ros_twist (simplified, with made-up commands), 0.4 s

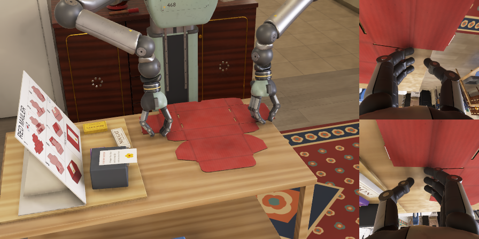R 542 -212 24, 29 1 -96, -2 100 1, 20, tips 0 -20 145, 23 19 146, 0 18 146, -23 18 146. L 561 192 25, 30 0 -96, -2 100 -1, 19, tips 0 19 144, 23 -19 147, 0 -18 147, -23 -18 147. Base. Camera 1977 -461 934, -84 19 -51, 24 97 -2

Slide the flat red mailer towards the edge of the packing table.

right_twist: {linear: {x: -0.112, y: 0.017, z: -0.002}, angular: {x: 0.01, y: 0.06, z: 0.00}}
right_gripper: {position: 0.020}
right_thumb: {thumb_x: 0.000, thumb_y: 0.000, thumb_z: 0.000}
right_index: {index_x: 0.000, index_y: 0.000, index_z: 0.003}
right_middle: {middle_x: 0.000, middle_y: 0.000, middle_z: 0.000}
right_ring: {ring_x: 0.000, ring_y: 0.000, ring_z: 0.000}
left_twist: {linear: {x: -0.144, y: 0.021, z: -0.002}, angular: {x: -0.01, y: 0.08, z: 0.01}}
left_gripper: {position: 0.019}
left_thumb: {thumb_x: 0.000, thumb_y: 0.000, thumb_z: 0.000}
left_index: {index_x: 0.000, index_y: 0.003, index_z: 0.000}
left_middle: {middle_x: 0.000, middle_y: 0.000, middle_z: 0.000}
left_ring: {ring_x: 0.000, ring_y: 0.000, ring_z: 0.000}
cmd_vel: {linear: {x: 0.000, y: 0.000}, angular: {z: 0.000}}
